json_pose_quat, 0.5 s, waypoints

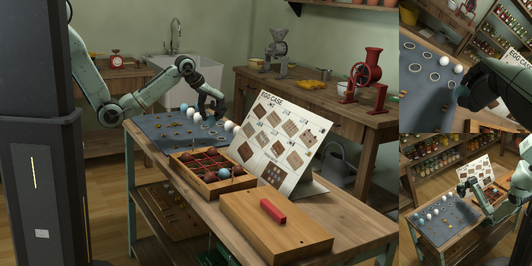R 327 -532 136, 1 0 -100, 38 -93 1, 29, tips 20 33 148, 31 80 150, 8 81 150, -13 52 68. Base. Camera -1223 -587 674, 93 6 -37, 8 -100 4
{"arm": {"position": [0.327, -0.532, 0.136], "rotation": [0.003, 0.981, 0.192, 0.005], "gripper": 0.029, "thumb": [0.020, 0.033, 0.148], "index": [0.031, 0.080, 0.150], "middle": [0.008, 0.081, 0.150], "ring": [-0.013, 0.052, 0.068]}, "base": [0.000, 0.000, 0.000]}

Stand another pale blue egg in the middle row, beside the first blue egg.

{"arm": {"position": [0.205, -0.547, 0.136], "rotation": [0.002, 0.997, 0.077, 0.000], "gripper": 0.014, "thumb": [0.019, 0.045, 0.145], "index": [0.030, 0.077, 0.149], "middle": [0.008, 0.073, 0.147]}}
